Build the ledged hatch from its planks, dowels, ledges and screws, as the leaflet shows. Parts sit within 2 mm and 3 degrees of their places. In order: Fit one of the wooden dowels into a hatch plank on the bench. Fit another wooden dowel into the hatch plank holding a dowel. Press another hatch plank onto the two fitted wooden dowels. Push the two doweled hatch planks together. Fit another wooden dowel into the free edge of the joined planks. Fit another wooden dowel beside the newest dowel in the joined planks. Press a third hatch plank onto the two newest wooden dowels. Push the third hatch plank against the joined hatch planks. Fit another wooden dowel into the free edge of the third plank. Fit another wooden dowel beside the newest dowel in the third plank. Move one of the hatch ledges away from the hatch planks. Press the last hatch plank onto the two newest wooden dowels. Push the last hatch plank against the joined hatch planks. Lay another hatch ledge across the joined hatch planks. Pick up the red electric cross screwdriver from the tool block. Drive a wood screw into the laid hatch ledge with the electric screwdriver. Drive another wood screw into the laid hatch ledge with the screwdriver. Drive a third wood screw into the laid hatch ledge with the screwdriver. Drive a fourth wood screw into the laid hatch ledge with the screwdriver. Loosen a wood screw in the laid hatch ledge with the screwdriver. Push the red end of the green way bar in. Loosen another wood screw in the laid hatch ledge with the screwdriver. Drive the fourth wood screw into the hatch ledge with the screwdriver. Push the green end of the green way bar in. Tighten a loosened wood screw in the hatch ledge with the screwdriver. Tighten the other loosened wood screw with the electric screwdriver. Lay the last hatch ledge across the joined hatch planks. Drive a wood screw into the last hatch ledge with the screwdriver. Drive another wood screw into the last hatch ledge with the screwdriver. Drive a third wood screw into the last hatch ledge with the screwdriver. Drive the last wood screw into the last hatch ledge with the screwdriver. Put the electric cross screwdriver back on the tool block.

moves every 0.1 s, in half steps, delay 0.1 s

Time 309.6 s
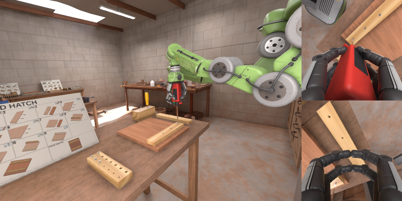C511 R539559493500600500594500534000t518492630i518505630m482506630r482493630e604506451 L535537445505600502400505494018t521516644i518482645m482484645r482518645e572499382

L499516493e502508496
L502514496e500508497
L502514496e503508497
L503510495e502508499
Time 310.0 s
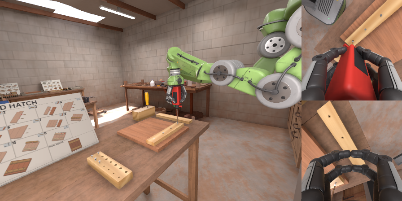C511 R539559493500600500594500534000t518492630i518505630m482506630r482493630e604507451 L535540445505600502400505494018t521516644i518482645m482484645r482518645e572500381

L503510495500498500500
L503508495
L505508493
L506508495
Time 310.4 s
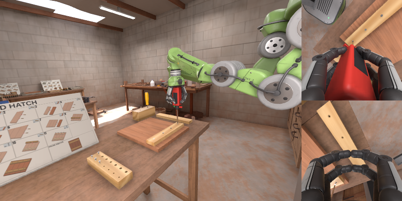C511 R539558493500600500594500534000t518492630i518505630m482506630r482493630e604507451 L536541444505600503400505493018t521516644i518482645m482484645r482518645e573501381

hold
hold
L503506495
hold
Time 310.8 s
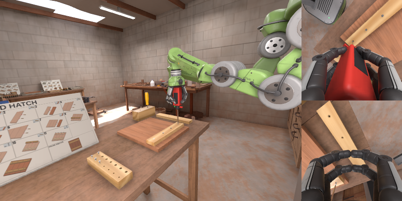C511 R539559493500600500594500534000t518492630i518505630m482506630r482493630e603507451 L536541444505600503400505493018t521516644i518482645m482484645r482518645e573501381

hold
L502506496
hold
hold
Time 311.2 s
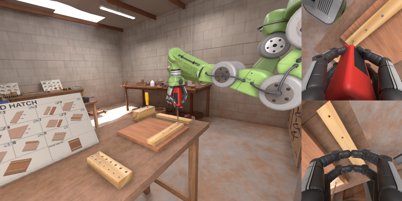C511 R539558493500600500594500534000t518492630i518505630m482506630r482493630e604507451 L536541444505600503400505493018t521516644i518482645m482484645r482518645e573502381

hold
hold
hold
hold
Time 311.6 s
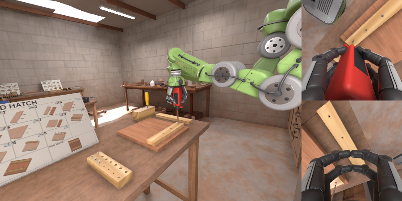C511 R539558493500600500594500534000t518492630i518505630m482506630r482493630e604507451 L536541444505600503400505493018t521516644i518482645m482484645r482518645e573502381

Ri500497499
hold
hold
hold
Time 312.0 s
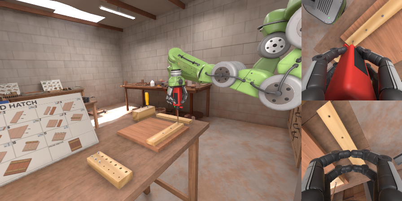C511 R539558493500600500594500534000t518492630i518505630m482506630r482493630e604507451 L536541444505600503400505493018t521516644i518482645m482484645r482518645e573502381

hold
hold
L502506496
L500506497
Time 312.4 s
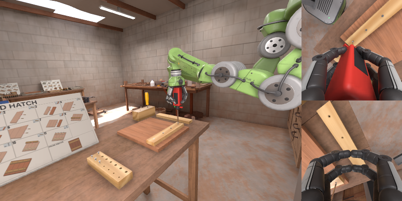C511 R539558493500600500594500534000t518492630i518505630m482506630r482493630e604507451 L536541444505600503400505493018t521516644i518482645m482484645r482518645e573502380

L500510497
L501514494
L502518493e499504498
L502520493e500504497
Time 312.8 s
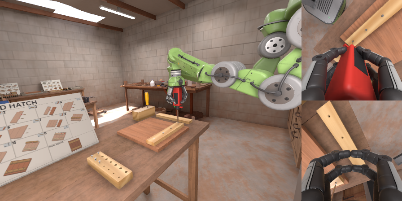C511 R540558493500600500594500534000t518492630i518505630m482506630r482493630e604507451 L536541444505600503400505493018t521516644i518482645m482484645r482518645e573502381

L501522494e499506498
L501522494e498510501
Rr500501499 L501522494e498512501
Ri500498498 L501524494e498512501
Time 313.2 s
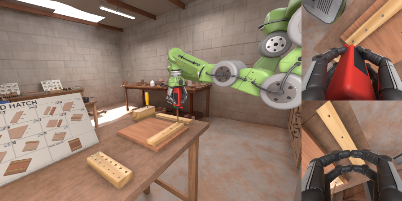C511 R540558493500600500594500534000t518492630i518505630m482506630r482493630e603506451 L536541444505600503400505493018t521516644i518482645m482484645r482518645e573501380

Le500510500
Rt500501499r500502499
Ri500498499 L501524494
hold
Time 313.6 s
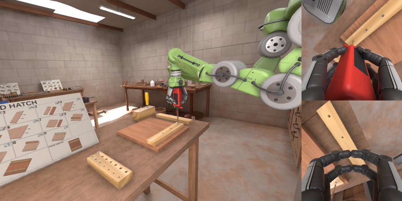C511 R540558493500600500594500534000t518492630i518505630m482506630r482493630e603506451 L536542444505600504400505493018t521516644i518482645m482484645r482518645e573501380

hold
hold
hold
hold
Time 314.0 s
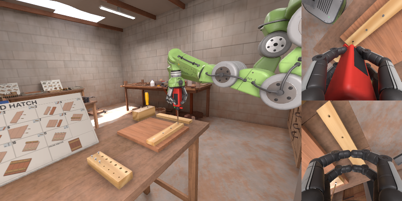C511 R540558493500600500594500534000t518492630i518505630m482506630r482493630e603506451 L536542444505600503400505493018t521516644i518482645m482484645r482518645e573502380

hold
hold
L501520494
L501522494
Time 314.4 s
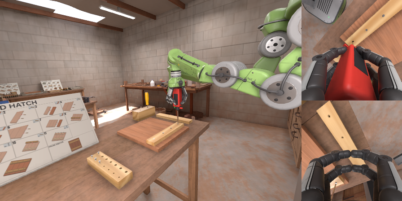C511 R540558493500600500594500534000t518492630i518505630m482506630r482493630e603506451 L536542444505600503400505493018t521516644i518482645m482484645r482518645e573502380

L501522494
Rr500503499 L501522494
hold
L501522494
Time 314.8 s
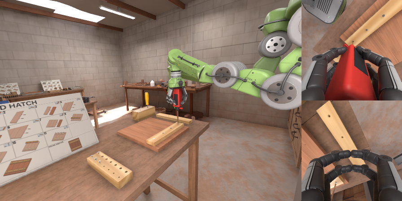C511 R540558493500600500594500534000t518492630i518505630m482506630r482493630e603506451 L536543444505600503400505493018t521516644i518482645m482484645r482518645e573502380

Ri500497499 L501524494
hold
hold
L502524496
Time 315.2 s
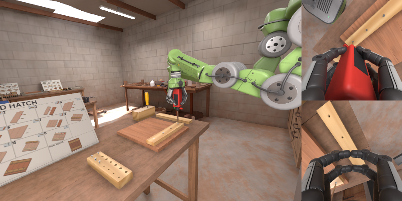C511 R540558493500600500594500534000t518492630i518505630m482506630r482493630e603506451 L536543444505600504400505493018t521516644i518482645m482484645r482518645e573502380

hold
hold
Rr500502499 L501524494
hold
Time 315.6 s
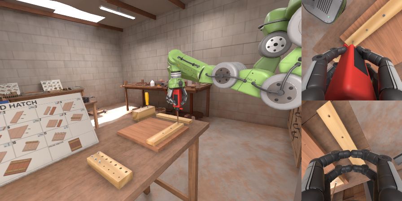C511 R540558493500600500594500534000t518492630i518505630m482506630r482493630e603506451 L536543444505600503400505492018t521516644i518482645m482484645r482518645e573503380

L502524493
hold
L501524494
L502524496
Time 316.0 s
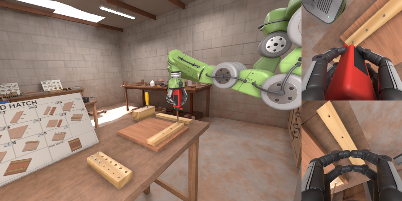C511 R540558493500600500594500534000t518492630i518505630m482506630r482493630e603506451 L536543444505600504400505492018t521516644i518482645m482484645r482518645e573503380

hold
hold
hold
hold
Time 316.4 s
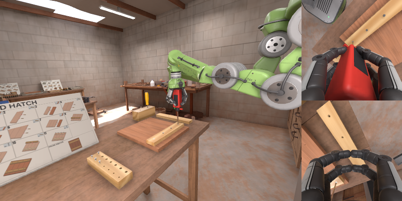C511 R540558493500600500594500534000t518492630i518505630m482506630r482493630e603506451 L536544444505600503400505492018t521516644i518482645m482484645r482518645e573503380

hold
L502522493497504500500
hold
hold
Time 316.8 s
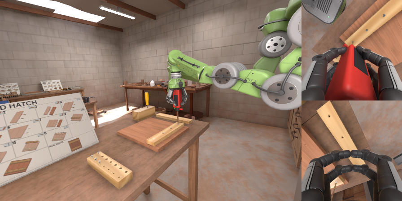C511 R540558493500600500594500534000t518492630i518505630m482506630r482493630e603506451 L536544444505600503400505493018t521516644i518482645m482484645r482518645e573503380

Ri500498499 L500512497
L502502499
L503490500
L502474499
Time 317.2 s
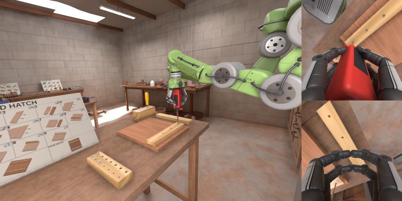C511 R539559493500600500594500534000t518492630i518505630m482506630r482493630e603506451 L536544444505600502400505493018t521516644i518482645m482484645r482518645e573502380

L498456494
L491444486
L472450466
L452462449
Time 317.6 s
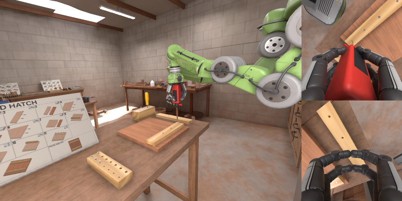C511 R540558493500600500594500534000t518492630i518505630m482506630r482493630e604506451 L533534442505600502400505494018t521516644i518482645m482484645r482518645e572495380

L444482442
L449498448
L469518466
L490528485
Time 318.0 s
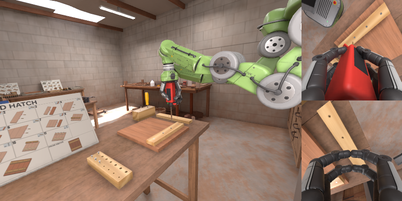C511 R539558493500600500594500534000t518492630i518505630m482506630r482493630e604506451 L523534432505600502400505494018t521516644i518482645m482484645r482518645e568494375

L502520496
L503506497
hold
hold
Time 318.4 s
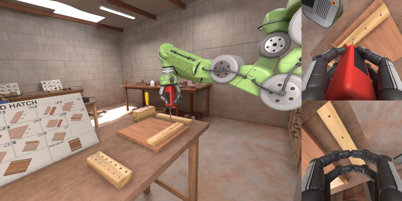C511 R539558493500600500594500534000t518492630i518505630m482506630r482493630e604506451 L523537432505600502400505494018t521516644i518482645m482484645r482518645e568496374

L501510494
L501522489
L502524490
L503516495
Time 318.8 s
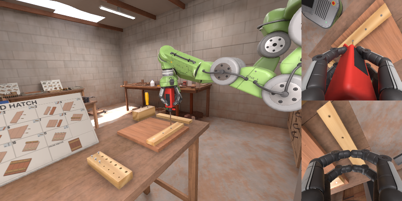C511 R539558493500600500594500534000t518492630i518505630m482506630r482493630e604506451 L523541431505600502400505494018t521516644i518482645m482484645r482518645e569499373

L502514496
L502514496
L502516493
L502520493
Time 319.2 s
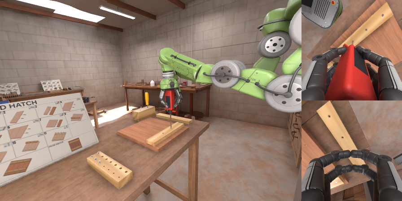C511 R540558493500600500594500534000t518492630i518505630m482506630r482493630e604506451 L523542431505600503400505494018t521516644i518482645m482484645r482518645e569501373

L501524494
L501522494
L501524494
L501524494
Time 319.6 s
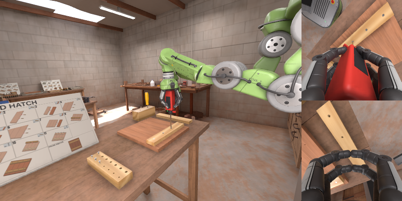C511 R540558493500600500594500534000t518492630i518505630m482506630r482493630e603506451 L523543431504600503400505493018t521516644i518482645m482484645r482518645e569502373

hold
L501524494
L501524494
hold
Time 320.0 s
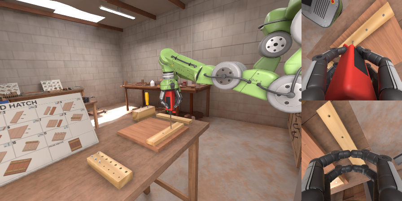C511 R540558493500600500594500534000t518492630i518505630m482506630r482493630e603506451 L523543431505600503400505493018t521516644i518482645m482484645r482518645e569502373

L502524493
hold
L502524496
hold
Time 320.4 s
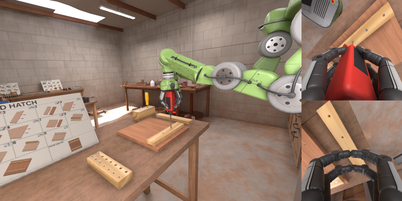C511 R540558493500600500594500534000t518492630i518505630m482506630r482493630e603506451 L523544430505600504400505493018t521516644i518482645m482484645r482518645e569503373

hold
hold
hold
hold
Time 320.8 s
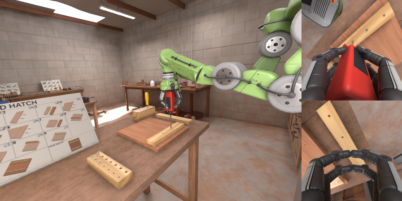C511 R540558493500600500594500534000t518492630i518505630m482506630r482493630e603506451 L523544431505600503400505492018t521516644i518482645m482484645r482518645e569503373

hold
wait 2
L502514496
L502502499
L500490500
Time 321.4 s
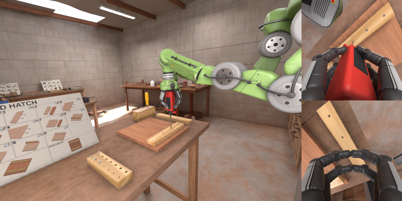C511 R540558493500600500594500534000t518492630i518505630m482506630r482493630e603506451 L523544431505600503400505492018t521516644i518482645m482484645r482518645e569502373

L502474499
L499456493
L493446485
L473450468
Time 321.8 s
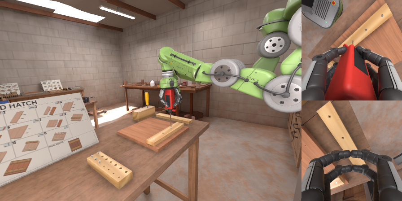C511 R539559493500600500594500534000t518492630i518505630m482506630r482493630e604506451 L522538430505600502400505494018t521516644i518482645m482484645r482518645e569497373

L452462449e473478486
L444480442
L449498448
L469516466
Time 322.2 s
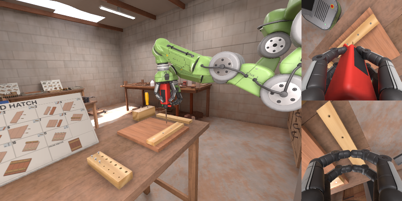C511 R539559493500600500594500534000t518492630i518505630m482506630r482493630e604507451 L515532422505600502400505494018t521516644i518482645m482484645r482518645e565494370

L490528485
L503522495
hold
hold
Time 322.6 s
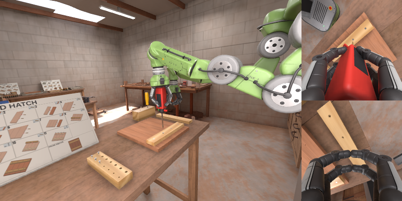C511 R539558493500600500594500534000t518492630i518505630m482506630r482493630e604506451 L510537418505600502400505494018t521516644i518482645m482484645r482518645e563497368

Rr500501499
L500500497
L501510494
Rr500502499 L501520492
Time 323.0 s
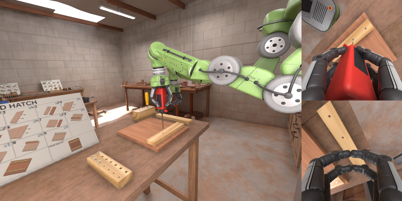C511 R539558493500600500594500534000t518492630i518505630m482506630r482493630e604506451 L510538418505600502400505494018t521516644i518482645m482484645r482518645e564498368

L502522493
L502518496
L502514496
L502514496
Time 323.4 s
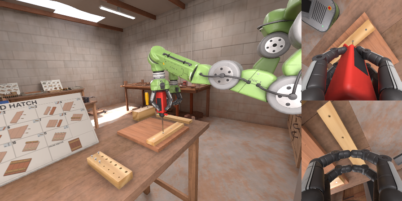C511 R539558493500600500594500534000t518492630i518505630m482506630r482493630e604506451 L510542417505600502400505494018t521516644i518482645m482484645r482518645e564502368

L503516495
L503520495
L502524493e502512499
L501526494e502508499
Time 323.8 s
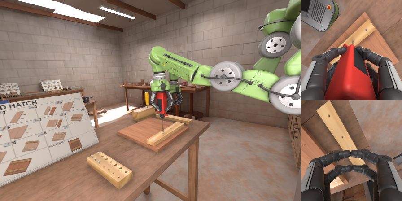C511 R540558493500600500594500534000t518492630i518505630m482506630r482493630e603506451 L511543417504600503400504494018t521516644i518482645m482484645r482518645e564503367

Le500508500
L502524496
hold
Rr500503499 L502524496
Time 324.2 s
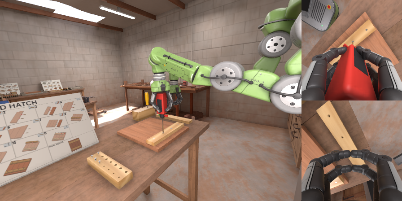C511 R540558493500600500594500534000t518492630i518505630m482506630r482493630e603506451 L511543417504600503400505493018t521516644i518482645m482484645r482518645e564502367

hold
L502524496
hold
Ri500499499 L503524495
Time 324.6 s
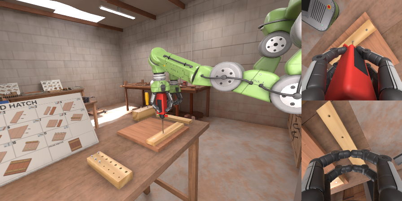C511 R540558493500600500594500534000t518492630i518505630m482506630r482493630e603506451 L511544417505600503400505493018t521516644i518482645m482484645r482518645e564503367

hold
hold
Ri500498499
hold
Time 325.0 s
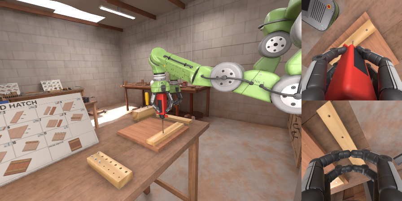C511 R540558493500600500594500534000t518492630i518505630m482506630r482493630e603506451 L511544417504600503400505492018t521516644i518482645m482484645r482518645e564503367

Rr500502499
L502524496
hold
hold
hold
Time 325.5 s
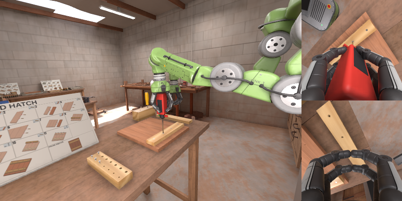C511 R540558493500600500594500534000t518492630i518505630m482506630r482493630e603506451 L511544417504600503400505492018t521515644i518482645m482484645r482518645e564503367

Rt500499503i500500502m500500502r500500502
Rt500486512i500515513m500514512r500486512
Rt500461519i500542520m500542520r500458520
Rt500445514i500560514m500561514r500439514
Rt500454505i500554503m500555504r500446504
Rt500474498
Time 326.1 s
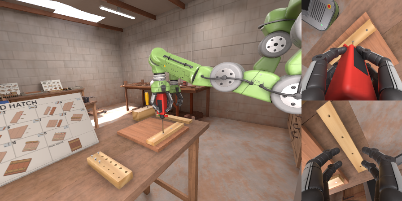C511 R540558493500600500594500534091t519445650i518553651m482554651r482445651e603506451 L511544417504600503400505492018t521515644i518482645m482484645r482518645e564503367

Rt500487497
Rm500502498
Rt500496499m500500499r500500499
hold
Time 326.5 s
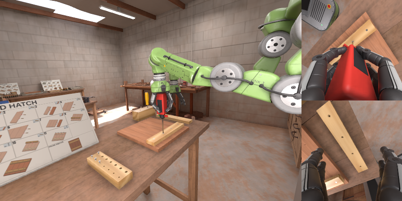C511 R540558493500600500594500534126t519426647i518574647m482574647r482425647e603506451 L511544417504600503400505492018t521515644i518482645m482484645r482518645e564503367

Rt500511500i500495500m500495500r500506500 L502518496
Rt500513500i500489500m500488500r500511500 L502508499
Rt500511500i500489500m500488500r500511500 L500496500
Rt500507499i500490499m500489499r500510499 L500482500
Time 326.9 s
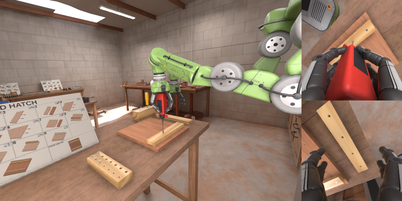C511 R539558493500600500594500534113t519436647i518566647m482566647r482434647e603506451 L511544417505600503400505492017t521516644i518482645m482484645r482518645e564502367

R499498493500498500500t500506500i500490500m500489500r500510500 L500466500
R497500484501492502500t500505500i500489500m500488500r500511500 L499452498
R491502474501482502500t500505500i500489500m500488500r500511500 L489456496498500504500
R485506463500472500500t500506500i500489500m500488500r500511500 L472474492498500504500
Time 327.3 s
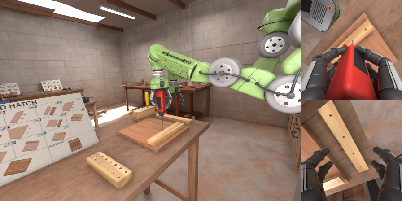C511 R538559492500600500593500538094t519444647i518553647m482552647r482447647e604507450 L509537417505600502400505494018t521516644i518482645m482484645r482518645e563497368

R477510454500466500500t500507500i500489500m500488500r500511500 L458492490498500507500
R473512449500462500500t500508500i500490500m500495500r500510500 L453506490498500507500
R474510446500462500500t500508500i500495500m500495500r500505500 L462508492
R476508447500460500500t500509500i500496500r500504500e485508482 L482502494500500503500
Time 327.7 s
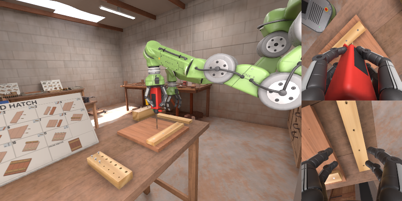C511 R533561482500600500580500559072t519453647i518541647m482541647r482459647e602507446 L501537416501600500400501493018t521516644i518482645m482484645r482518645e558496370

R476508447500460500500t500498500m500498500e485514482 Le494500502
R478510448498462501500t500508499i500483497m500484497r500517497
R479508453498466501500t500502500i500499500m500499500r500501500
R482508460500470500500t500505500i500503500
